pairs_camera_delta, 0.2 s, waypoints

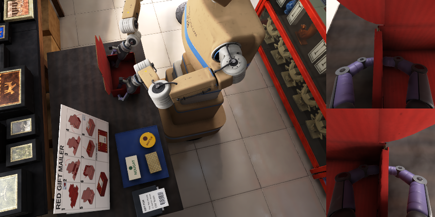R -298 -268 1386, -63 40 66, -20 -91 36, 5, tips 0 -9 129, 0 13 130. L -245 -75 1300, -71 43 56, -23 -89 39, 5, tips 0 10 129, 0 -11 130. Base. Camera 1191, 4 -39 -92

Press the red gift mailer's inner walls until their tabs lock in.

R: position x=+0 y=+1 z=+1 rotation rx=-0.8 ry=-2.2 rz=+0.9 grip=-5 thumb thumb_x=+0 thumb_y=+3 thumb_z=-2 index index_x=+0 index_y=-5 index_z=-3 | L: position x=+1 y=+1 z=+4 rotation rx=-0.2 ry=-1.1 rz=+0.6 grip=-5 thumb thumb_x=+0 thumb_y=-2 thumb_z=-1 index index_x=+0 index_y=+6 index_z=-3 | base forward=+0 left=+0 turn_left=+0.0
